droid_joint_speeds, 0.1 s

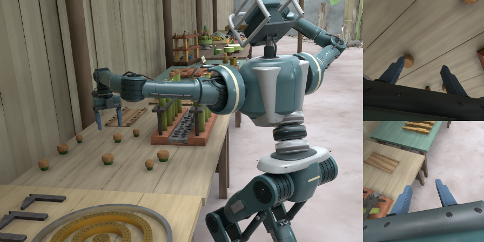R joints 136 73 -96 104 -101 89 -143, 483 -427 1138, 70 -20 -68, -21 -98 6, 50. L joints 118 73 -118 80 -82 98 2, 422 517 876, -13 1 -99, -5 -100 0, 77. Torso joints 262. Base. Camera -1023 1050 1350, 81 -50 -30, -53 -84 -5

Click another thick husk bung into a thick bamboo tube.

[0.00, 0.00, 0.00, 0.00, 0.00, 0.00, 0.00, 0.54, -0.19, 0.31, -0.11, 0.06, -0.22, -0.03, -0.26, 0.30, 0.000, 0.000, 0.000, 0.00]
